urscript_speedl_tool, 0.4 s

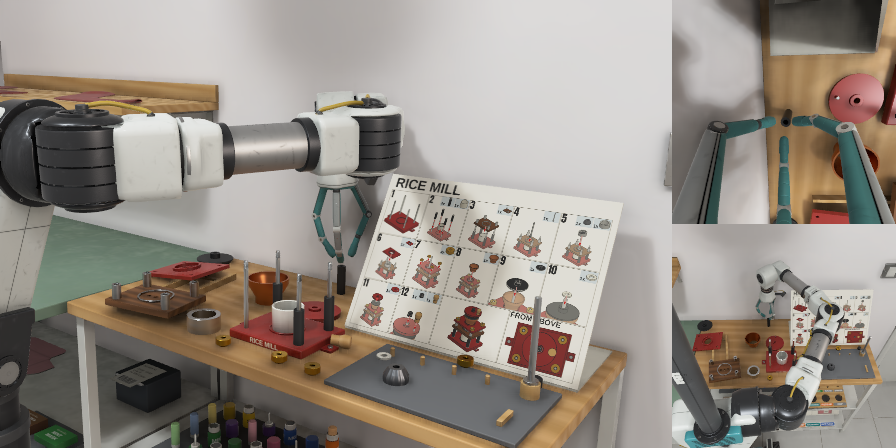R 20 385 1411, 7 99 10, -91 11 -41, 29, tips 0 -21 200, 18 10 200, -18 10 200. Base. Camera 471, 1 22 97, 100 -2 0

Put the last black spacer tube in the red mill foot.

speedl(in_tool([0.005, 0.005, 0.054, 0.00, 0.00, 0.00]), a=5)
rq_move(213)
set_thumb([0.000, 0.000, 0.000])
set_index([0.000, 0.000, 0.000])
set_middle([0.000, 0.000, 0.000])
set_base([0.000, 0.000, 0.000])
